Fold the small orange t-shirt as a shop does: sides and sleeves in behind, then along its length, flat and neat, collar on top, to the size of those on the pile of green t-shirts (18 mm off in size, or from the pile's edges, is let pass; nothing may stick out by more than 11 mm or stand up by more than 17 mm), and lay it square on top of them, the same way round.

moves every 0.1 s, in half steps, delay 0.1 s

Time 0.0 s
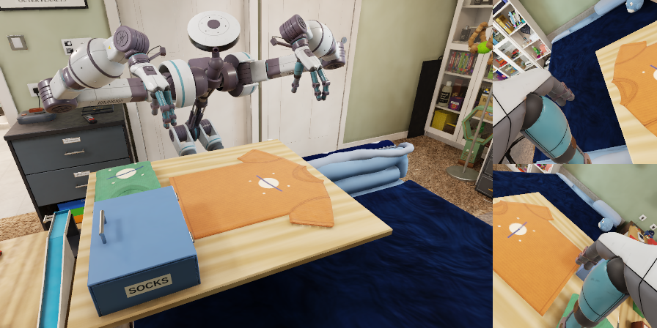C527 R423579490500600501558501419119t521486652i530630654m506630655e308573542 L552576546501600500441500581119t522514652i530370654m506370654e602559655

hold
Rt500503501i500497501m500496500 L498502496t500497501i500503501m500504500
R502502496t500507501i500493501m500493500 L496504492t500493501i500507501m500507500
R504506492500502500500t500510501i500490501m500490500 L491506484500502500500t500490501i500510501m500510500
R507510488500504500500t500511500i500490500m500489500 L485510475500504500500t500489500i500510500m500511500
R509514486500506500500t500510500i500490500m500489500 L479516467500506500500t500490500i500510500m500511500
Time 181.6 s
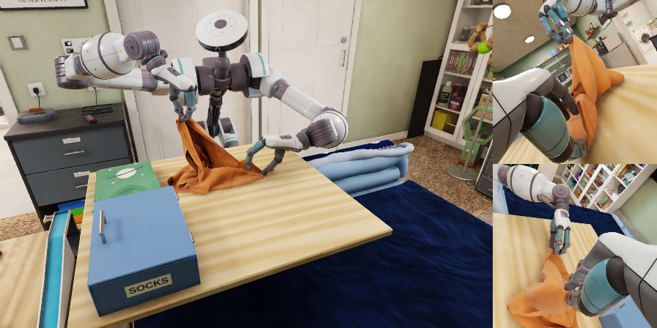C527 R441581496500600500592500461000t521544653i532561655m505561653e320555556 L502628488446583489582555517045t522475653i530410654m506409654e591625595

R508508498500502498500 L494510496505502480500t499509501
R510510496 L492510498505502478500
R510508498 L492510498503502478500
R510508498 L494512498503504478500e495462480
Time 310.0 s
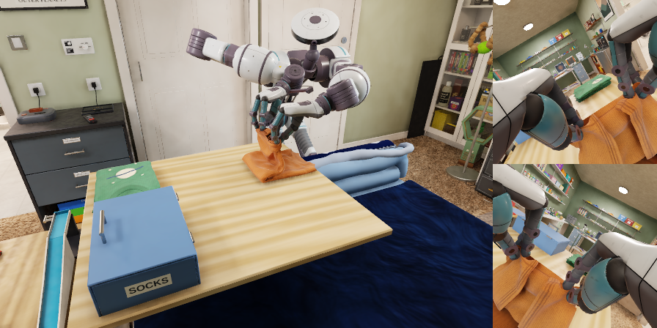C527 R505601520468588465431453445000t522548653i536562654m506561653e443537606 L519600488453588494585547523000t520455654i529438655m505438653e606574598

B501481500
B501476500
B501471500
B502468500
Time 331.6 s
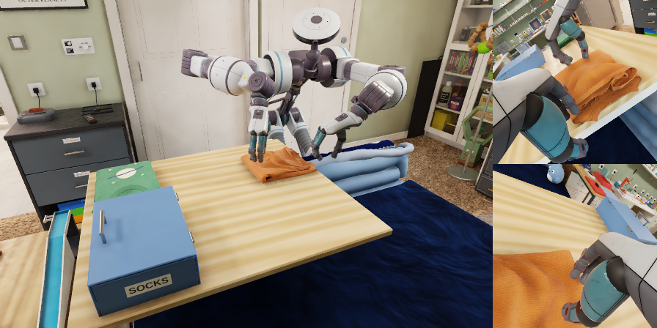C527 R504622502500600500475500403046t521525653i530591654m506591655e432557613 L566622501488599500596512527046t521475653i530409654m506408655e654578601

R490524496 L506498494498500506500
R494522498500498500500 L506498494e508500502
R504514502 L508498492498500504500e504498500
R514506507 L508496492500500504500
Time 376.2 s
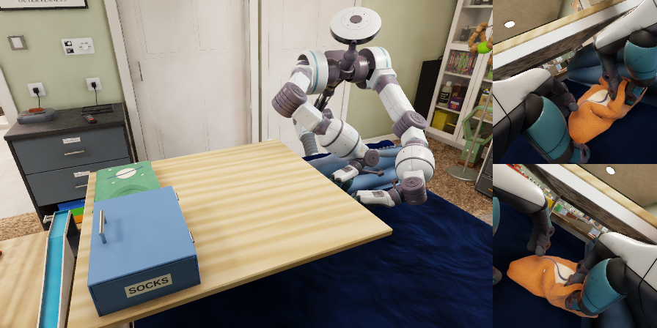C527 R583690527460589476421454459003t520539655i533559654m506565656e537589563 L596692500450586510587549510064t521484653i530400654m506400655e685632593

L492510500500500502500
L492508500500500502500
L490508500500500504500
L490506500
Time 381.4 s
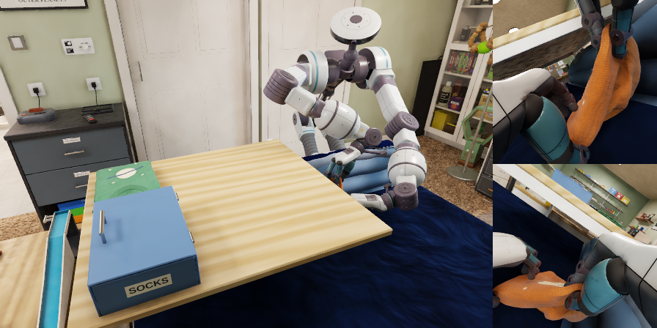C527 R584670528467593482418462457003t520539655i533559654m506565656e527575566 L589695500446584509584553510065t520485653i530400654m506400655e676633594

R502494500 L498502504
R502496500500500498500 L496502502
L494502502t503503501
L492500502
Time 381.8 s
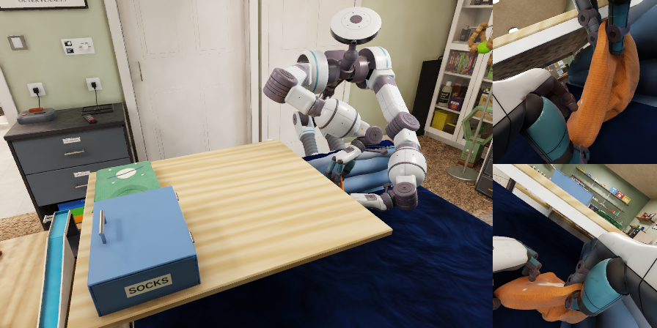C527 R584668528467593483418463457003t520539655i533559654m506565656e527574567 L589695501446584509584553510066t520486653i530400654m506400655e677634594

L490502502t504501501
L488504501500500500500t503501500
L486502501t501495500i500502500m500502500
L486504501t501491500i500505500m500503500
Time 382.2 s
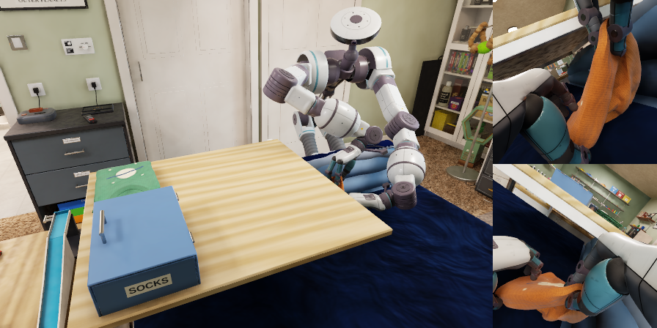C527 R585668528467593483418463457003t520539655i533559654m506565656e527574567 L587695501447584509585552510068t521488653i530400654m506400655e676633594

L488504501t500489499i500506499m500503499
L490502500i500504500m500503500
L490500500t500496500i500502500m500503500
L492498500i500501500m500503500
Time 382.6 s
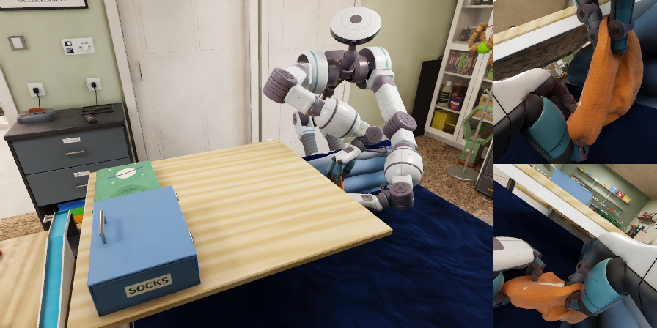C527 R584669528467593483418463457003t520539655i533559654m506565656e527575567 L585695501446584509584553510053t522478653i530406654m506403654e673633594

Li500501500
R500500500 Li500501500m500502500
hold
Li500501500
Lm500501500
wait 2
R498500502
hold
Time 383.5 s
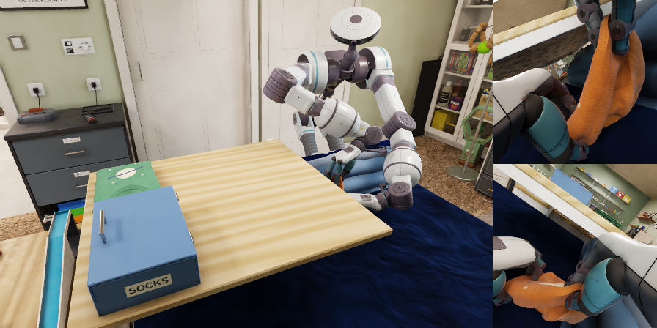C527 R584669528467593483418463457003t520539655i533559654m506565656e527574567 L584695501446584509584553510050t521478653i530408654m506407654e673633594

hold
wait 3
L502500500502500500500
L504498502504498500500t500503500i500496500m500496500
L508498502506494502500t500509500i500490500m500490500
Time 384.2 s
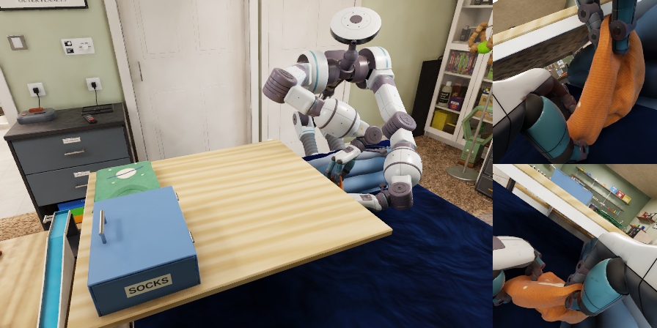C527 R584669529467593483418463457003t520539655i533559654m506565656e526574567 L584695501446584510584553510050t521478653i530408654m506407654e672633594

L514496503506492502500t500511500i500487500m500487500
L518496503508492504500t500509500
L518494505510492504500t500506500
L516496503510490504500
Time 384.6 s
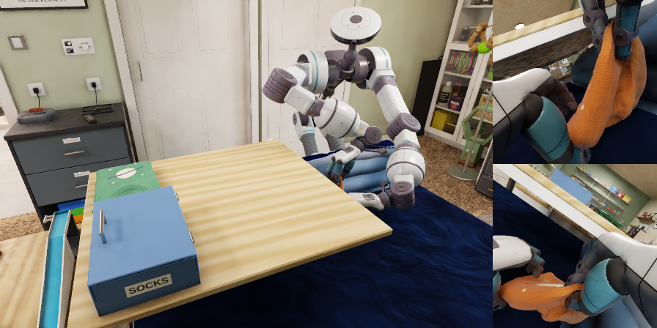C527 R584669529467593483418463457003t520539655i533559654m506565656e526574567 L587694501444582511583554517073t521488653i530395654m506395654e679635595

L514494503510490504500
L512496501510488504500e536506506
L508494498512488505500t500499500e530506507
L506496500512486505500e532510507
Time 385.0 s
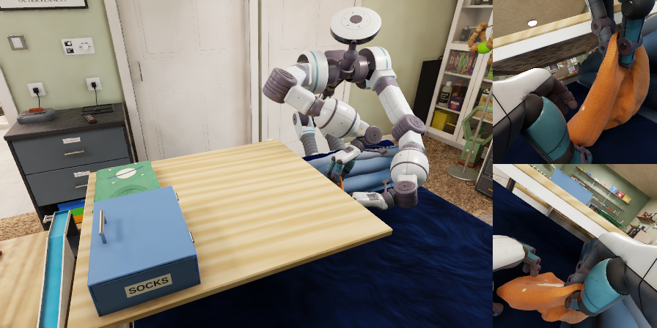C527 R584669529467593483418463457003t520539655i533559654m506565656e526574567 L589693502441580513580554527076t521491653i530394654m506394654e687638596

L506498504514486505500
L508498506514486505500
L504498508512486507500
L501500512512486507500
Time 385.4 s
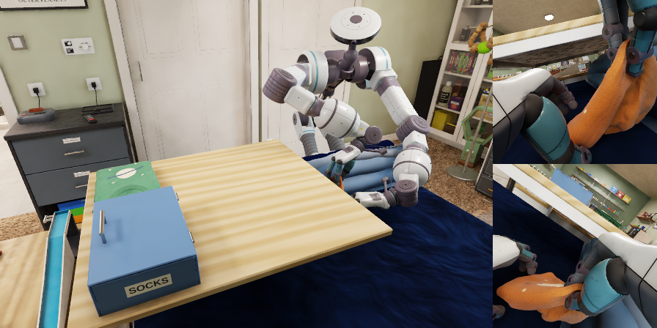C527 R584669529467593483418463457003t520539655i533559654m506565656e526574567 L591692503438577514575553540075t521490653i530394654m506394654e694640598

L501500514514488505500
L501498512512488505500
L499498512510488504500
L498500510508492504500
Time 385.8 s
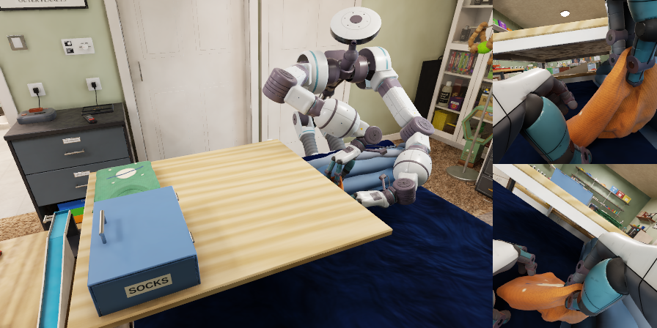C527 R584669529467593483418463457003t520539655i533559654m506565656e526574567 L591692505434573515568552552075t521490653i530394654m506394654e701643601

R502500500 L502508510506496502500
hold
hold
hold
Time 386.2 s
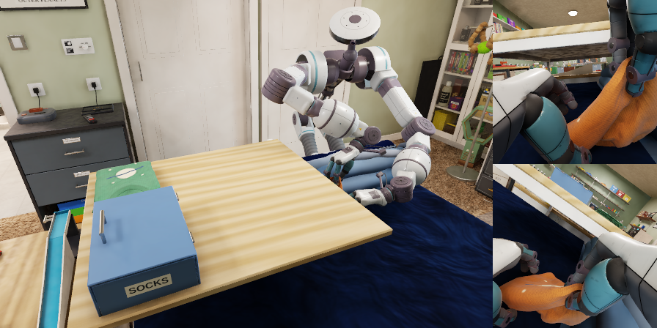C527 R583669528468593483418463457003t520539655i533559654m506565656e526575567 L589690506432572514566551556075t521490653i530394654m506394654e703643602

L504498500500500500500 B500500500
hold
R504498500
L504502500
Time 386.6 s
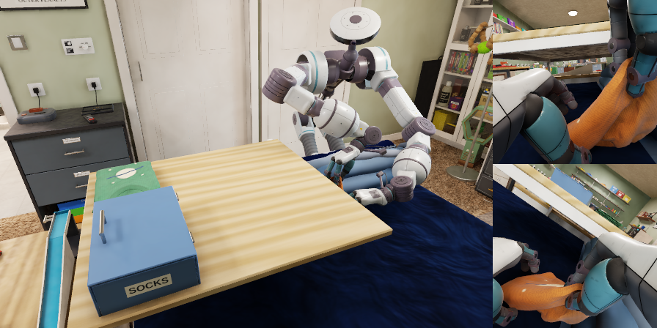C527 R584669529467593483418463457003t520539655i533559654m506565656e526575567 L589690506432572514566551556075t521490653i530394654m506394654e703643602

hold
hold
hold
R500500500
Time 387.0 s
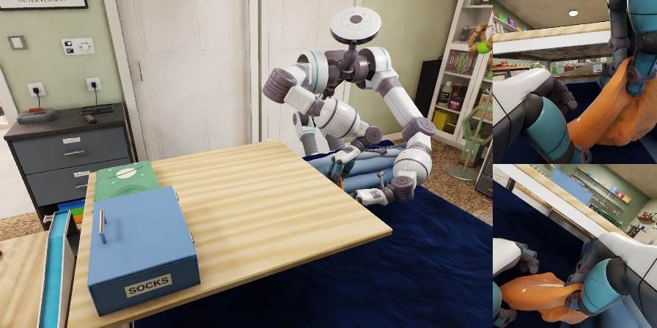C527 R584669528467593483418463457003t520539655i533559654m506565656e526575567 L590690506432572514565551556075t521490653i530394654m506394654e703643602

Le502490496
Le507476488
Le509466484
Le509466484
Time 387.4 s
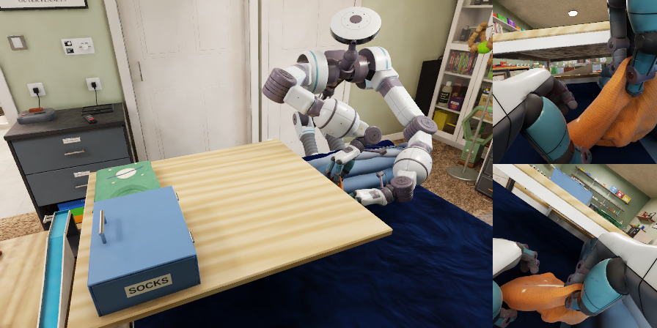C527 R584669528467593483418463457003t520539655i533559654m506565656e526574567 L589690506432572514565551556075t521490653i530394654m506394654e704641601

L500500502e507466484
Le505466484
Le503470486
L500502500
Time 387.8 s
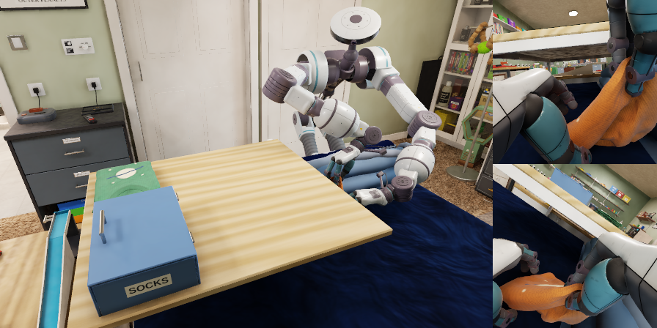C527 R584669528467593483418463457003t520539655i533559654m506565656e526574567 L589690506432572514565551556075t521490653i530394654m506394654e705634598

hold
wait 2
L498502502
L494504502
L492506502e494514504
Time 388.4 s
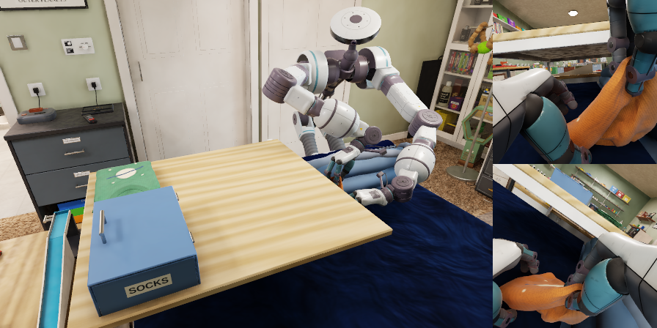C527 R584669528467593483418463457003t520539655i533559654m506565656e526574567 L589690506432572514565551556075t521490653i530394654m506394654e705632597

L492508502e492520508
L492510502e492518508
L490506502e490514504
L490504500e490512504
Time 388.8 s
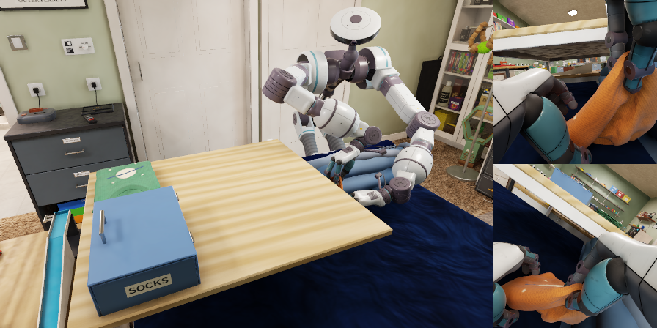C527 R584669528467593483418463457003t520539655i533559654m506565656e526574567 L587692506432572514565551556075t521490653i530394654m506394654e703635598

L490502498e488510503
L488498495e486510501
L486498495e484510501
L486498495
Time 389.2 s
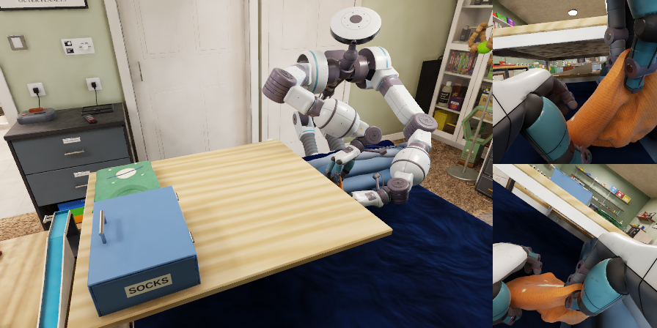C527 R584669528467593483418463457003t520539655i533559654m506565656e526574567 L585692506432572514566551556075t521490653i530394654m506394654e701638598

L488498495
L490498496e486508501
L492494494e486510503
L492492494e488508501
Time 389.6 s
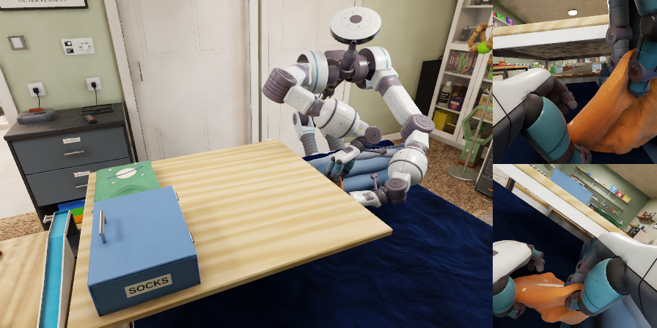C527 R584669528467593483418463457003t520539655i533559654m506565656e526574567 L583692505432572514566551556075t521490653i530394654m506394654e698639598

L492490494e490504500
L494494496e492506500
L498494496e494506502
Le498504502
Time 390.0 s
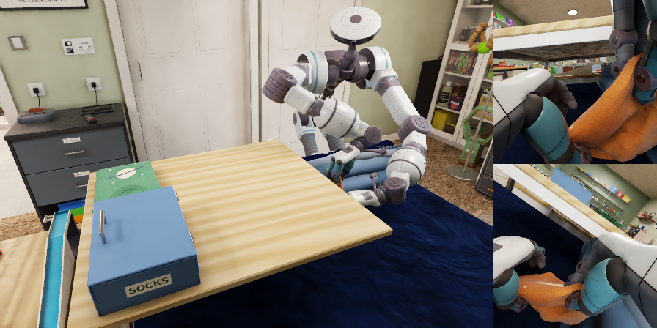C527 R584669528467593483418463457003t520539655i533559654m506565656e526575567 L581690504432572515566551556076t521490653i530394654m506394654e695640599

hold
hold
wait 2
L498500500
hold
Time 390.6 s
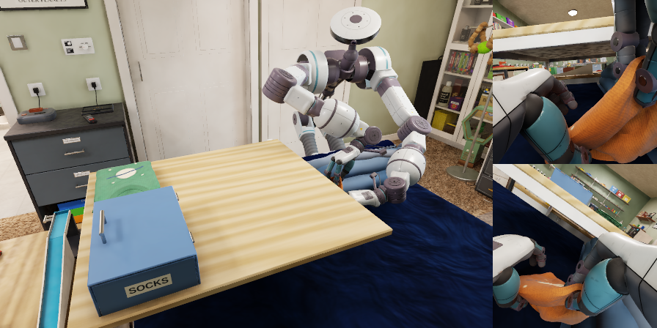C527 R584669528467593483418463457003t520539655i533559654m506565656e526574567 L581690503432572514566551556076t521490653i530394654m506394654e695641599

hold
hold
L504500500
L508498498
L512494497e504508506
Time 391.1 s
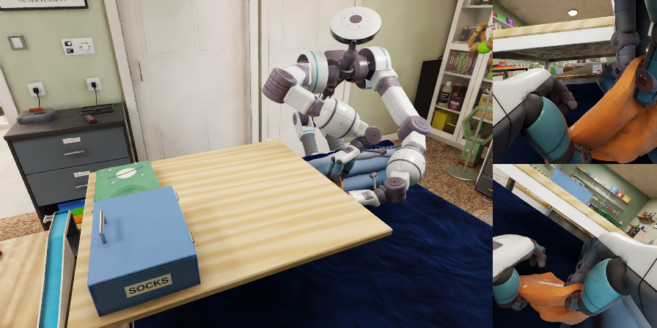C527 R584669528467593483418463457003t520539655i533559654m506565656e526574567 L581690503432572514566551556076t521490653i530394654m506394654e695641599

L514492495e504510506
L516494495
L518492495
L518492495
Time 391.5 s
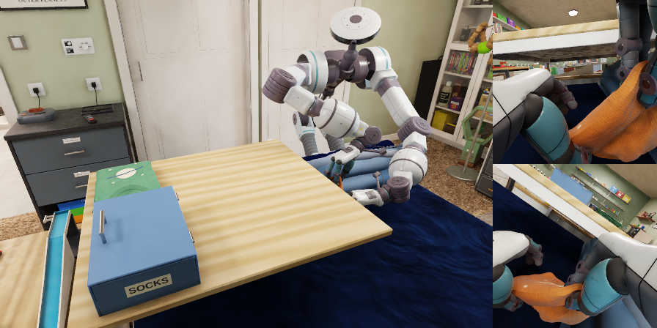C527 R584669528467593483418463457003t520539655i533559654m506565656e526575567 L584688502432572514566551556076t521490653i530394654m506394654e696642600

L516492495
L512494497
L510496496
hold
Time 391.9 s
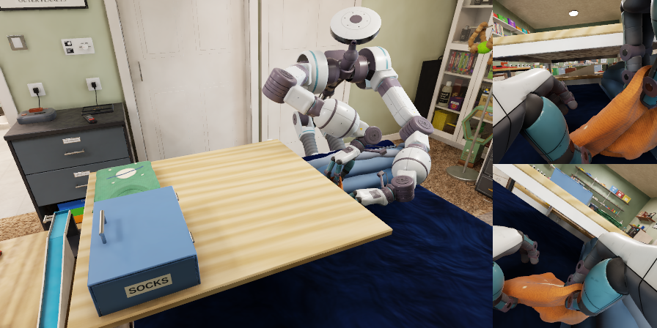C527 R584669528467593483418463457003t520539655i533559654m506565656e526575567 L588687501432572514566551556076t521490653i530394654m506394654e698641600

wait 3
Lt500497500i500505500m500503500
Lt500495500i500506500m500505500
Li500506500m500505500
Lt500496500i500505500m500505500
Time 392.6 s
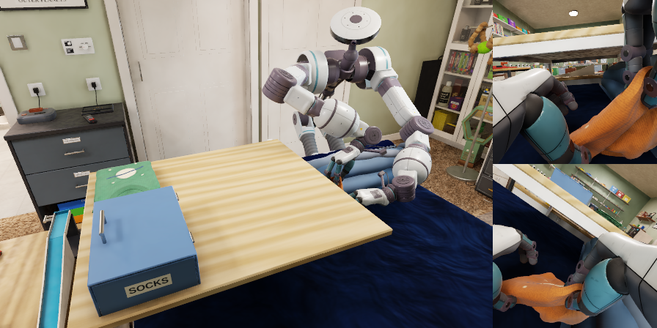C527 R584669528467593483418463457003t520539655i533559654m506565656e526575567 L588687501432572514566551556070t521488653i530398654m506396654e699641600

Lt500496500i500505500m500505500
Lt500496500i500505500m500505500
Lt500496500i500504500m500505500
Lt500496500i500504500m500505500
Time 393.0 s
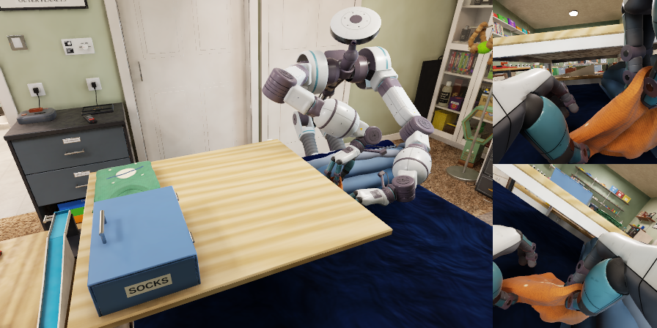C527 R584669528467593483418463457003t520539655i533559654m506565656e526575567 L588687501432572514566551556059t522483653i530404654m506403654e699641600

Lt500496500i500504500m500505500
Lt500496500i500504500m500505500
Lt500496500i500504500m500505500
Lt500496500i500504500m500505500
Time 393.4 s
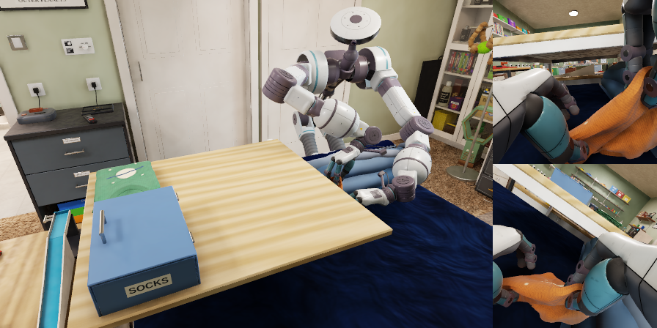C527 R584669528467593483418463457003t520539655i533559654m506565656e526575567 L588687501432572514566551556049t522478653i530409654m506409654e699641600

Lt500495500i500504500m500505500
Lt500495500i500504500m500505500
Lt500495500i500504500m500505500
Lt500495500i500504500m500505500
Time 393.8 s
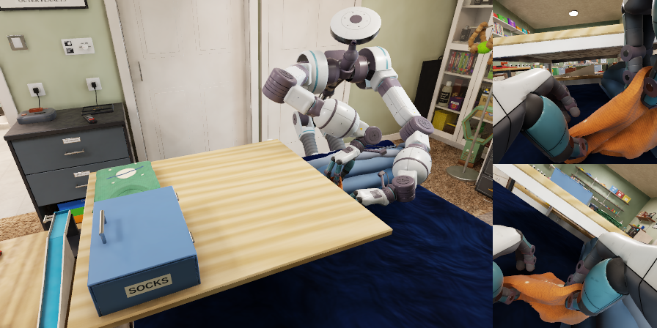C527 R584669528467593483418463457003t520539655i533559654m506565656e526575567 L588687501432572514566551556038t522473653i530414654m506415654e699641600

Lt500495500i500504500m500505500
Lt499495500i500504500m500505500
Lt499495500i500504500m500505500
Lt500495500i500504500m500505500
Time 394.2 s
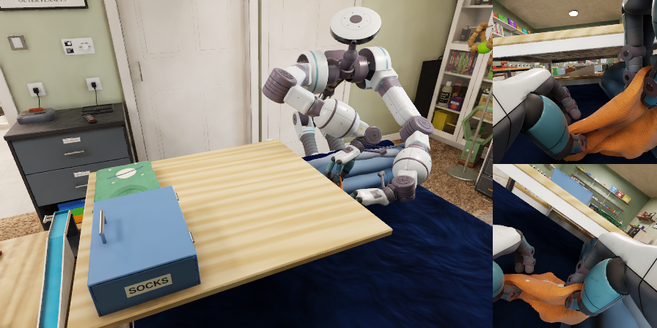C527 R584669528467593483418463457003t520539655i533559654m506565656e526575567 L588687501432572514566551556027t522468654i529419654m506422655e699641600

Lt500494500i500504500m500505500
Lt500494500i500504500m500505500
Lt500494500i500504501m500505500
Lt500494500i500504501m500505500
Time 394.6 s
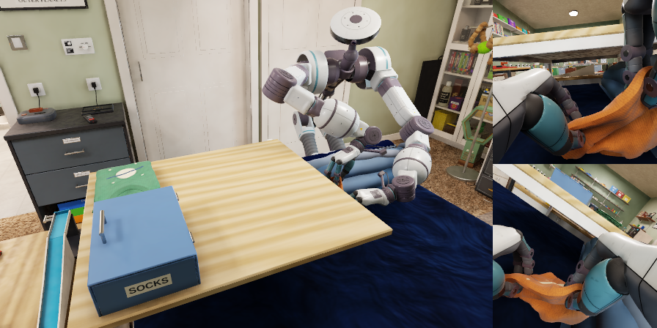C527 R584669528467593483418463457003t520539655i533559654m506565656e526575567 L588687501432572514566551556015t522461654i529424654m506428655e699641600

Lt500494500i500505500m500506500
Lt500493499i500508499m500506499
Lt500492499i500508499m500507499
Lt499497499i500507499m500507499
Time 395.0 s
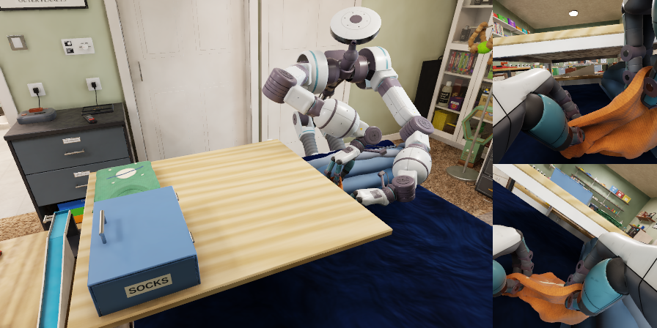C527 R584669528467593483418463457003t520539655i533559654m506565656e526575567 L588687501432572514566551556006t522457654i529429655m506433656e699641600

Li500508499
Lt500494498i500505499m500503498
Lt501483495i500509496m501506496
Lt502472491i499515493m501509495
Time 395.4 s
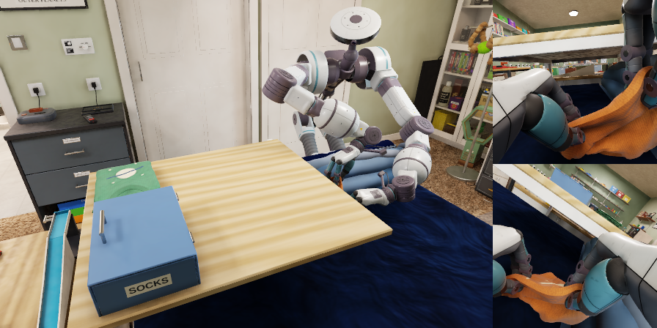C527 R584669528467593483418463457003t520539655i533559654m506565656e526575567 L588687501432572514566551556004t522459655i530434656m505436656e699641600

Lt503465487i499520491m501512494
hold
L500498500
hold
L500496500
